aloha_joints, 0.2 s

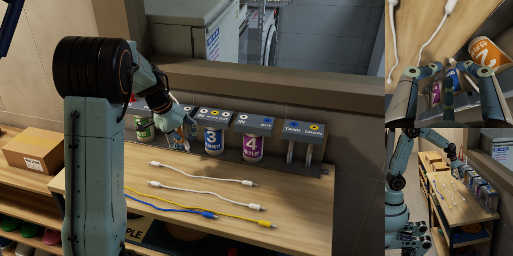R joints -14 3 110 -28 43 30, 488 42 96, 30 -21 -93, 95 7 29, 33, tips 0 -24 147, 21 13 146, -21 12 147. Torso joints 53. Base. Camera -277 -303 718, 76 31 -57, 34 -94 -5
[-0.244, 0.049, 1.913, -0.497, 0.751, 0.525, 0.23, 0.000, -0.024, 0.147, 0.021, 0.013, 0.146, -0.021, 0.012, 0.147, 0.053, 0.000, 0.000, 0.000]

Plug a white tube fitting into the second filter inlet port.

[-0.280, 0.130, 1.840, -0.563, 0.825, 0.586, 0.23, 0.000, -0.024, 0.147, 0.022, 0.012, 0.146, -0.022, 0.013, 0.147, 0.053, 0.000, 0.000, 0.000]
